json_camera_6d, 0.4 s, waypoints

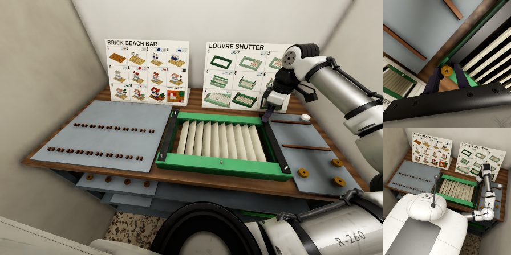R 309 -46 533, 0 70 72, -64 55 -54, 34. Base. Camera 1240, 0 -70 -72
{"arm": {"position": [0.309, -0.046, 0.533], "rotation": [0.770, 0.458, -0.445, -0.638, 0.553, -0.536], "gripper": 0.034}, "base": [0.000, 0.000, 0.000]}

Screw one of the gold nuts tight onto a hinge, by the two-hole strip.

{"arm": {"position": [0.308, -0.046, 0.534], "rotation": [0.962, -0.199, 0.187, 0.273, 0.690, -0.671], "gripper": 0.034}, "base": [0.000, 0.000, 0.000]}
